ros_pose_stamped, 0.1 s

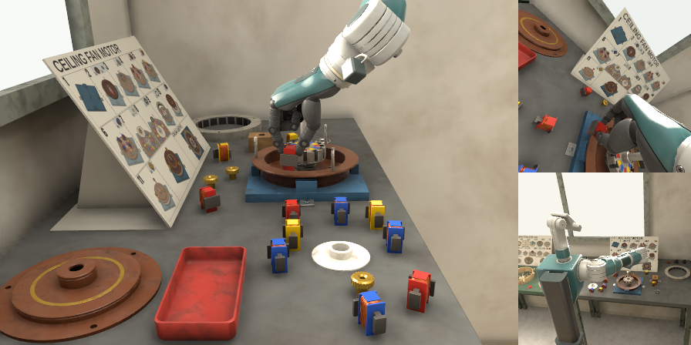R 577 -136 100, 9 -19 -98, 97 -21 13, 3, tips 15 34 124, 16 60 126, 7 44 65, -10 41 57, -21 40 52. Base. Camera 599 619 332, 4 -94 -34, -100 -3 -4
pose: {position: {x: 0.5774, y: -0.1357, z: 0.1003}, orientation: {x: 0.778, y: 0.620, z: -0.025, w: 0.101}}
gripper: {position: 0.0027}
thumb: {thumb_x: 0.0145, thumb_y: 0.0343, thumb_z: 0.1240}
index: {index_x: 0.0162, index_y: 0.0601, index_z: 0.1255}
middle: {middle_x: 0.0066, middle_y: 0.0440, middle_z: 0.0653}
ring: {ring_x: -0.0097, ring_y: 0.0407, ring_z: 0.0573}
little: {little_x: -0.0213, little_y: 0.0400, little_z: 0.0522}
base: {forward: 0.0000, left: 0.0000, turn_left: 0.000}

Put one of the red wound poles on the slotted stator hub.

pose: {position: {x: 0.5529, y: -0.1723, z: 0.1160}, orientation: {x: 0.732, y: 0.670, z: -0.002, w: 0.121}}
gripper: {position: 0.0000}
thumb: {thumb_x: 0.0211, thumb_y: 0.0747, thumb_z: 0.1021}
index: {index_x: 0.0239, index_y: 0.0199, index_z: 0.1016}
middle: {middle_x: 0.0066, middle_y: 0.0439, middle_z: 0.0634}
ring: {ring_x: -0.0098, ring_y: 0.0410, ring_z: 0.0566}
little: {little_x: -0.0210, little_y: 0.0402, little_z: 0.0520}
base: {forward: -0.0001, left: 0.0002, turn_left: 0.000}
